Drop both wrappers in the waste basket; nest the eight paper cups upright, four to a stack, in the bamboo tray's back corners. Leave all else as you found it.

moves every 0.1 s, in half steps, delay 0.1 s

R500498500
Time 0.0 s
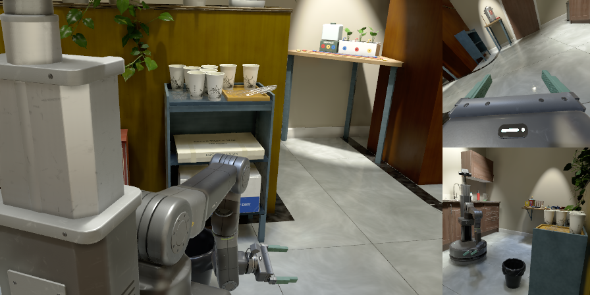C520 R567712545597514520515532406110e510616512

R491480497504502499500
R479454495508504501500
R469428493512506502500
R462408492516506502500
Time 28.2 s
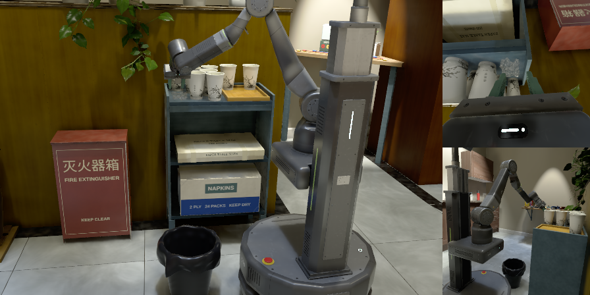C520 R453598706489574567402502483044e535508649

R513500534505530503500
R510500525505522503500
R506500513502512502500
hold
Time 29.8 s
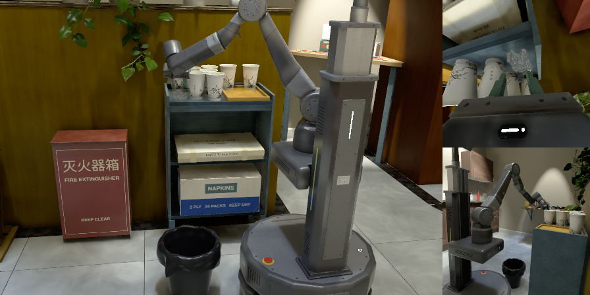C520 R456601715504571570400499507044e528513653

R499548535
R501542530
R501532522
R502526516
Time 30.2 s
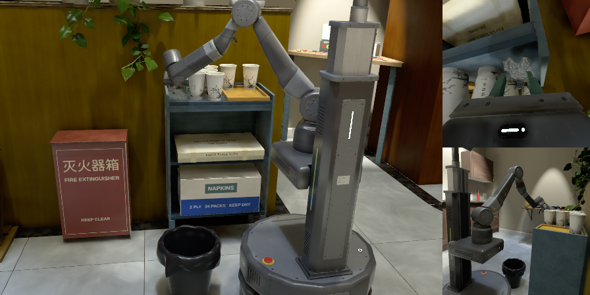C520 R455610722505571570400500507044e524517657

R502522512500500500460
R501512506500500500460
R500504502500500500490
R502502500500500500490
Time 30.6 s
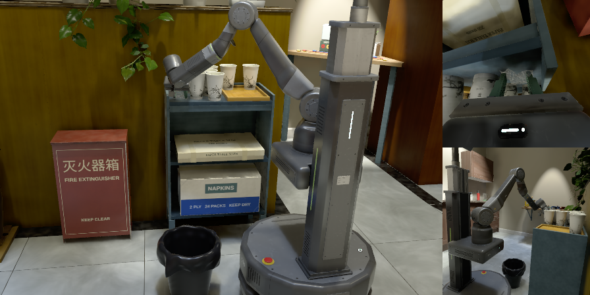C520 R455614724505571570400500507032e522519658

R502502500500500500495
R502502500500500500490
R502502500500500500490
R502502500500500500495
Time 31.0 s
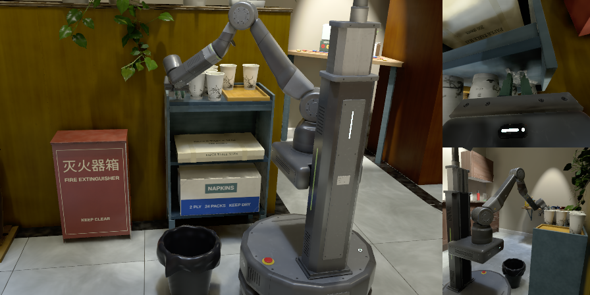C520 R455614724505571570400500507002e522519658

hold
hold
hold
hold
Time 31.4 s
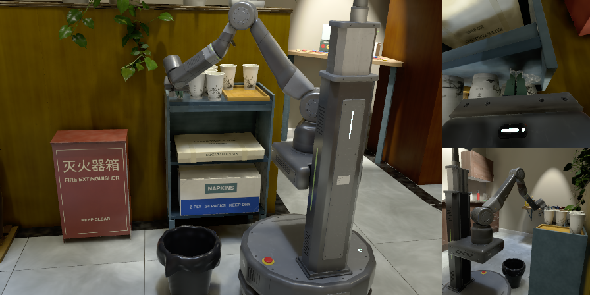C520 R455614724505571570400500507002e522519658

hold
hold
hold
R502480486
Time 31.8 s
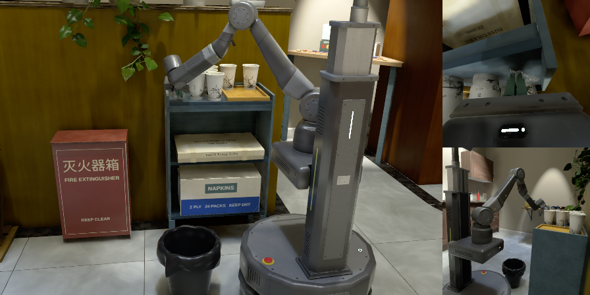C520 R455614724505571570400500507002e522519658

R501456469
R503432453
R504420445
R505416441
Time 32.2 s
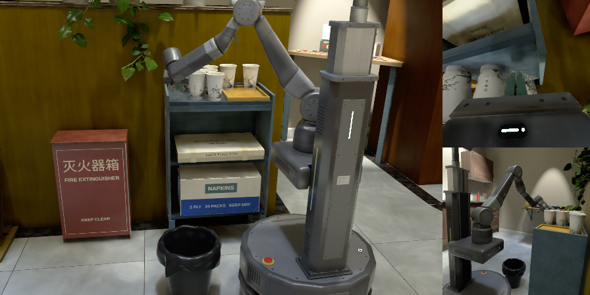C520 R456604717505571570400500507002e526515655

R508420444
R510436456
R507454469
R504476483
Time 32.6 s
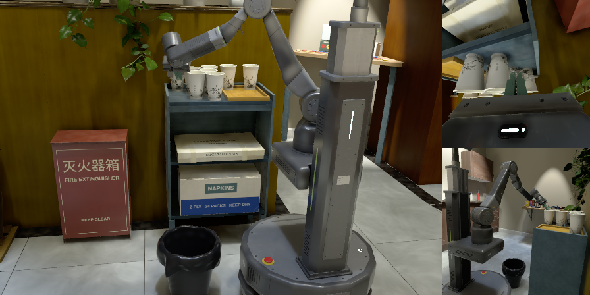C520 R457589706505571570400500507002e534508648

hold
hold
R502498502
R502498500
R498496488498490500500
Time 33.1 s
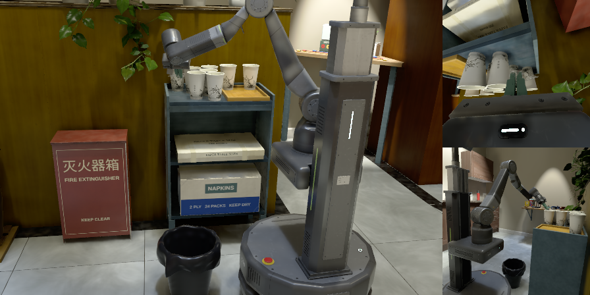C520 R457587705505571570400501507002e535508647

R496494474496478499500
R495490464496470499500
R494494458495464497500
R491496455495462497500
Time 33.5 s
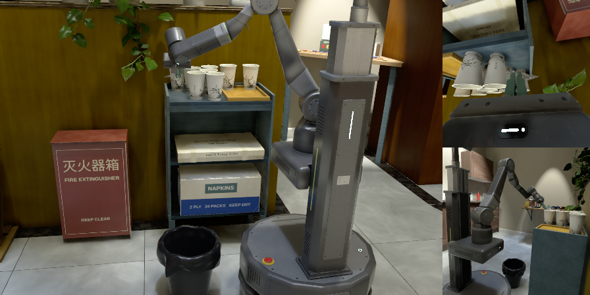C520 R455586698492573568401502486002e541504644

R491500457495462497500
R493506456495462497500
R496510458495462497500
R496514460493462497500
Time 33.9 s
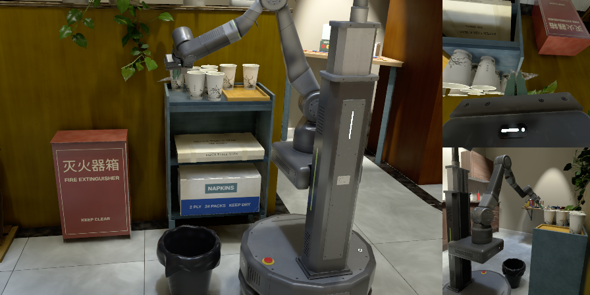C520 R454586689478575562407504462002e546501643

R496518462493462497500
R497524464495462497500
R497528466495462497500
R497534468495460495500
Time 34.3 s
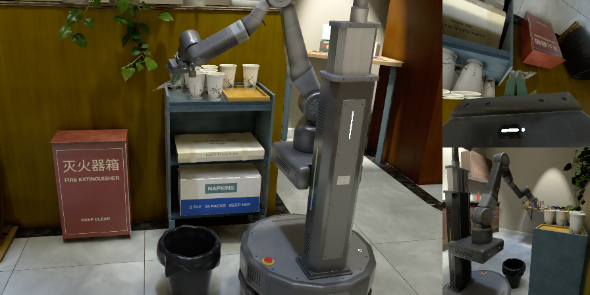C520 R452592680462578549424504435002e552499642

R499536470495462495500
R500538474493462495500
R500540474493462497500
R502542475495462497500
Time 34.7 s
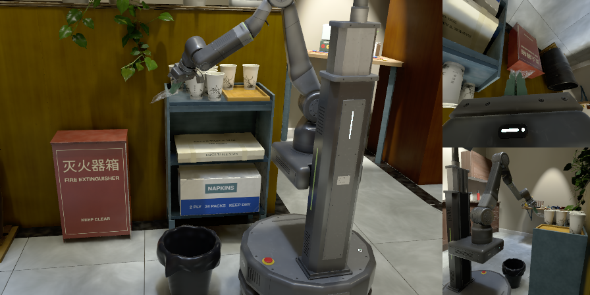C520 R452599675454581536443504418002e552498642

R504544475495462495500
R503546477495462495500
R504552475495462495500
R508562473495462495500
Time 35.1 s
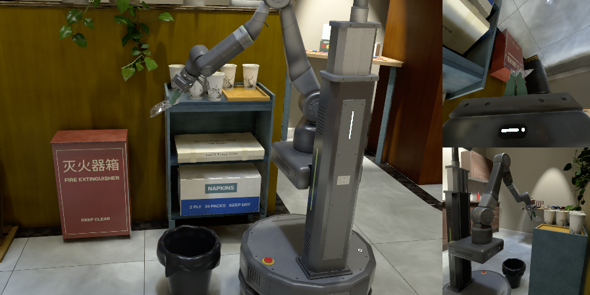C520 R452609670449584519469503405002e550499643

R509574468495462495500
R511588466495468497500
R515600463498474498500
R517604463500482498500
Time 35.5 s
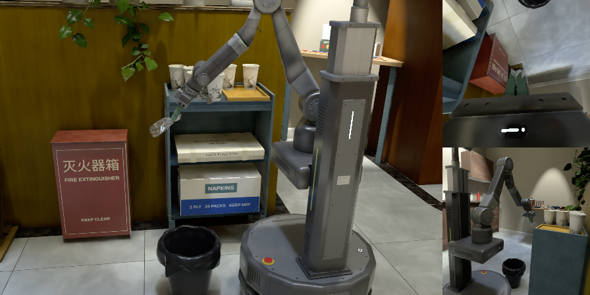C520 R454627663448586503493500400002e542504644

R519604463500488498500
R521604464500490500500
R525602462500492500500
R526602460500492500500
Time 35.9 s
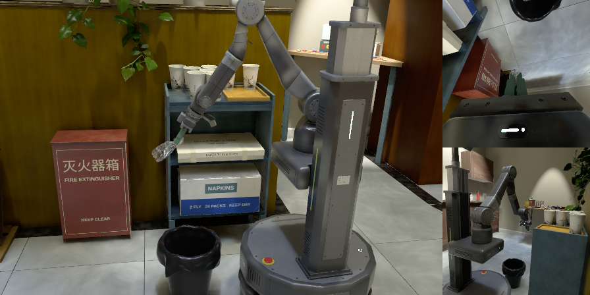C520 R458650655449586499503500400002e526514641

R526600458500492500500
R528600459500490500500
R530600459500490500500
R530600459500490500500
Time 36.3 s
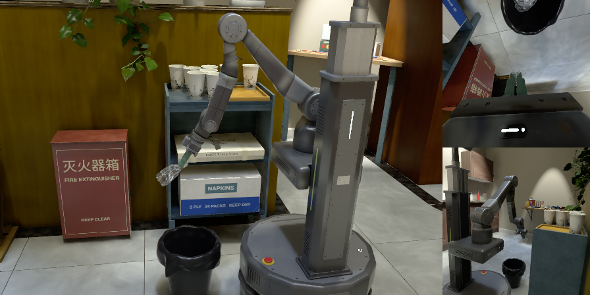C520 R463672646449586496509500400002e511529635

R531600461498490500500
R531600463498490500500
R533600463500490500500
R531600465500490500500
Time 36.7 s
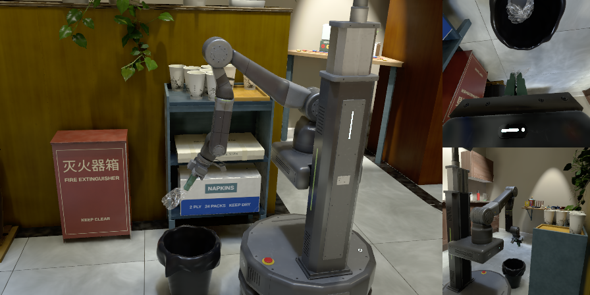C520 R470694638450586492516500401002e499549627

R530602469500490500500
R526604474500492500500
R523606476500494500500
R519606481498494500500
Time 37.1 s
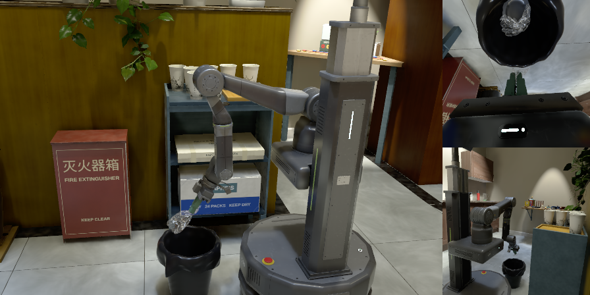C520 R476719631451586489523500403002e491580617

R516604485
R511586490500496500500
R507562495
R504532497
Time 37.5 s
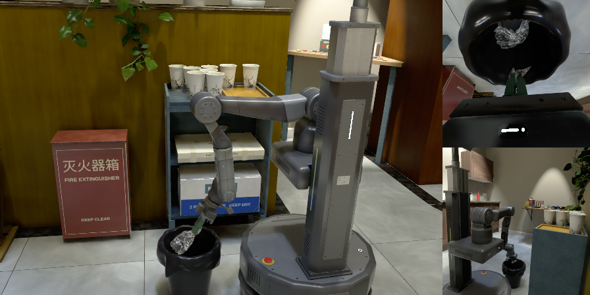C520 R478737628451586487526500403002e490597615

R502510500
hold
hold
hold
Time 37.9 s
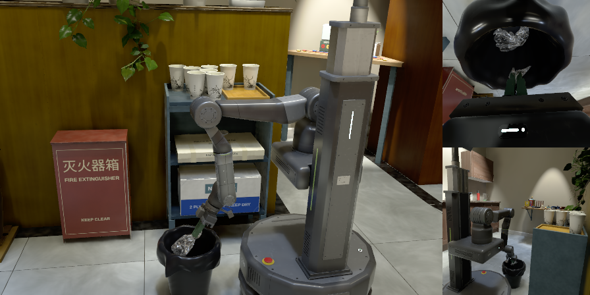C520 R479740628451586487526500403002e490601614

hold
R500500500500500500540
R500502500500500500540
R502502500500500502540
R502500500500500502540
R500500500500500500540
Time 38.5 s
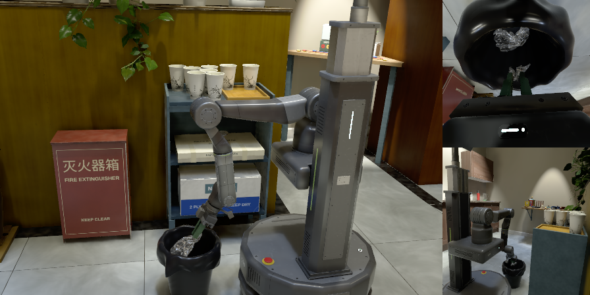C520 R479740628450586487526500403025e490601614

R500494502500500500540
R501468504500500500540
R501440506500502500540
R499414508500502500540
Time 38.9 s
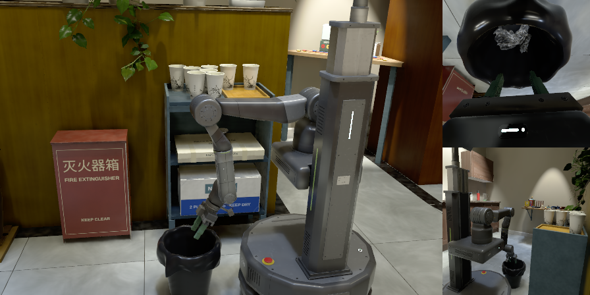C520 R479736628451586487525500403067e490599614

R500398512500502500519
R498390516498504500500
R499390520498504500500
R499390522500506500500
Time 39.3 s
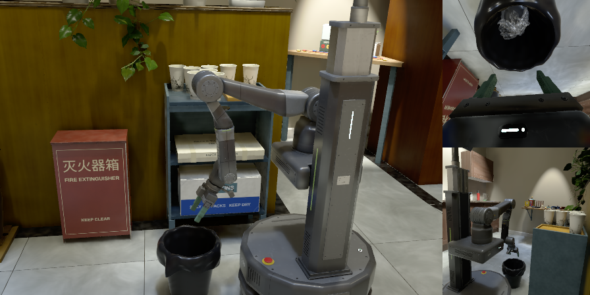C520 R479711632450586488523500403097e492572619

R500390524500506500500
R500392528500506500500
R501394532500508500500
R501394532500508500500
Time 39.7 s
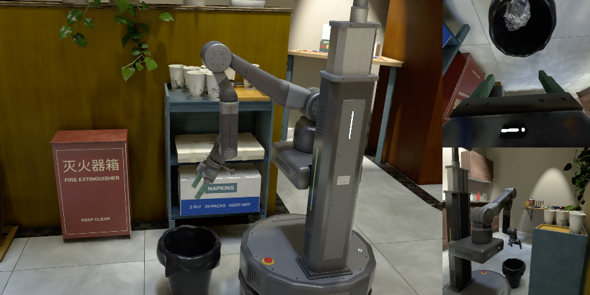C520 R479688638450586491518500402097e501547625

R501394534500508500500
R501394534500508500500
R503394536500510500500
R504396538500510500500
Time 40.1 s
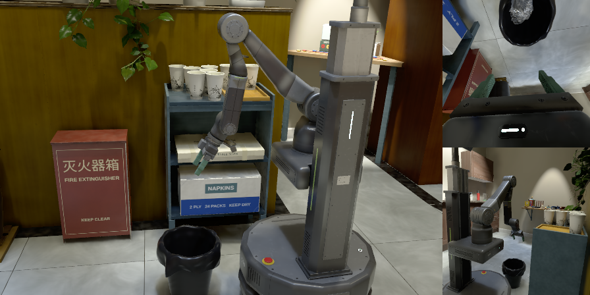C520 R479667644450586493513500401097e512529632

R504396540500510500500
R502396542500510500500
R504396542500510500500
R507398544500510500500
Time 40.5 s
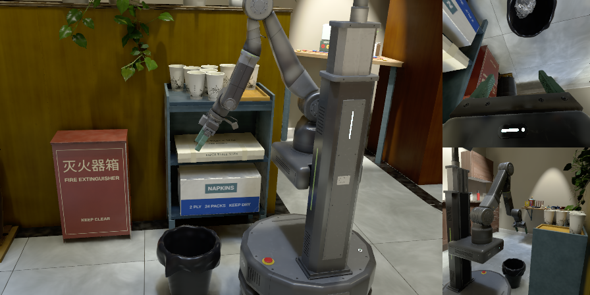C520 R480645653449586497505499400097e533509639

R507398545500512500500
R505398550500512502500
R506400552500512502500
R508402553500512500500
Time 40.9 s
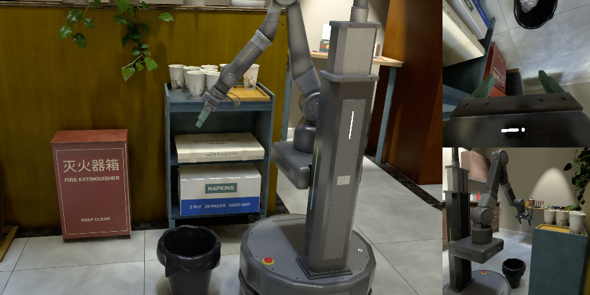C520 R481623662448586501496500400097e557497643

R510402555500514500500
R511402557500514502500
R511404561503516504500
R512410565502516502500
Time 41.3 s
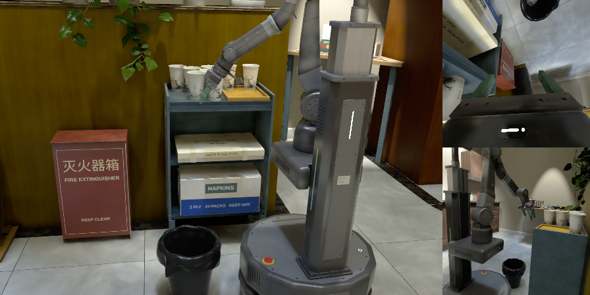C520 R483599676448585508485500401097e580491645

R515414571500518502500
R516420579500520502500
R519428584500522502500
R522442594502524502500
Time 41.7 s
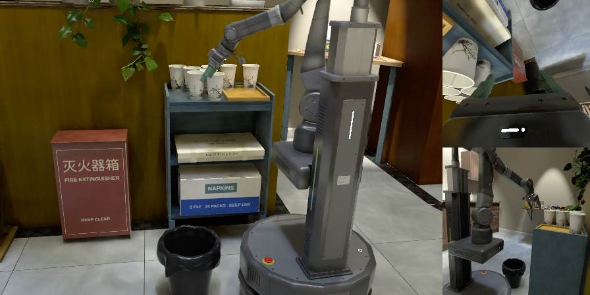C520 R486584690448584514473499404097e588490644

R525458601503524504500
R526478605503526504500
R528496605502526502500
R523506587502522500500
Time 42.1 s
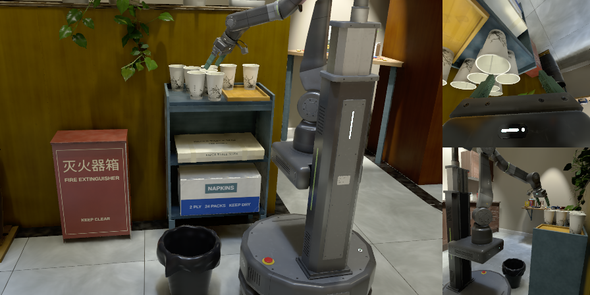C520 R491576712450583524456499410097e589490645

R520510564500516502500
R511508533
R506504511
hold
